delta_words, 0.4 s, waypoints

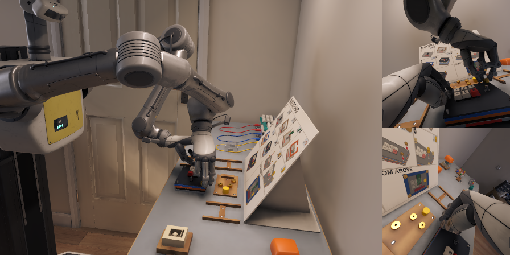R 59 438 857, 1 100 1, 3 0 -100, 2, tips 18 45 134, 26 56 136, 7 69 135, -11 44 71. L 39 445 973, 51 77 -39, -85 53 -6, 0, tips 19 -52 129, 25 -62 135, 7 -64 135, -11 -45 64. Base. Camera 481, 1 30 95, 100 -2 0

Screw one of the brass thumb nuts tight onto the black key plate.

R right 3 down 3 near 1 cw 45 close 2t502518493i497489496m500489496r500500496 L down 8 near 1 tipleft 1t498508503i499503499m500504499r500500500 B500500500
